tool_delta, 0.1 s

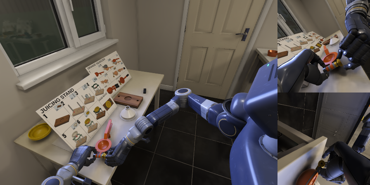R -167 629 369, -85 49 20, -8 25 -96, 17, tips 15 24 124, 15 70 125, 6 43 74, -10 40 66, -21 40 59. L -235 625 376, 19 86 48, -8 50 -86, 4, tips 15 -33 124, 16 -59 125, 7 -45 63, -10 -43 56, -22 -42 51. Base. Camera 671, -2 57 82, 100 3 0

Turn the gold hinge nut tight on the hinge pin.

R498500505521500466500t500500500i500500500m500500500r500500500l500500499 L500500500500500500496t504471487i506529486m500500500r500500500l500500500 B500500500
